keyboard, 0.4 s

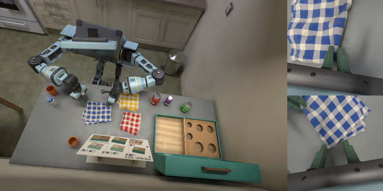R -310 1026 421, 26 93 -25, -45 -11 -89, 40. L -152 1085 424, -42 87 -28, 8 34 94, 10. Base. Camera 1111, 12 90 43, 99 -13 0

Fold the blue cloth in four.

R> a13 r10 s24 e14 j1 L> x5
